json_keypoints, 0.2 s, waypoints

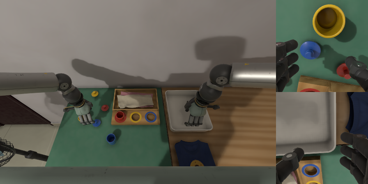R 410 -276 174, 0 1 -100, -100 -1 0, 59, tips 0 -39 145, 23 38 147, 0 38 146, -23 37 146. L 460 298 84, 2 -4 -100, 98 18 1, 78, tips 0 48 145, 23 -47 147, 0 -47 147, -23 -46 146. Base. Camera 128 0 799, 58 0 -82, 0 -100 0
{"right": {"points": [410.0, -277.5, 293.8, 450.1, -275.4, 174.0, 370.8, -276.1, 173.7], "thumb": [0.0, -39.3, 144.9], "index": [23.0, 38.1, 146.6], "middle": [0.0, 37.8, 146.4], "ring": [-23.0, 37.4, 146.4]}, "left": {"points": [458.6, 302.7, 204.0, 508.4, 307.0, 84.5, 412.5, 289.3, 83.7], "thumb": [0.0, 48.2, 145.0], "index": [23.0, -46.7, 146.5], "middle": [0.0, -47.0, 146.7], "ring": [-23.0, -46.5, 146.4]}, "base": [0.0, 0.0, 0.000]}

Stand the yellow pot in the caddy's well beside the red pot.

{"right": {"points": [409.8, -277.4, 293.8, 450.1, -275.3, 174.0, 370.6, -276.0, 173.7], "thumb": [0.0, -39.4, 144.6], "index": [23.0, 38.3, 146.6], "middle": [0.0, 38.1, 146.4], "ring": [-23.0, 37.7, 146.1]}, "left": {"points": [457.1, 339.7, 200.1, 506.2, 344.6, 80.3, 409.1, 332.7, 80.0], "thumb": [0.0, 48.3, 144.9], "index": [23.0, -46.4, 146.5], "middle": [0.0, -47.3, 146.3], "ring": [-23.0, -46.9, 146.4]}}
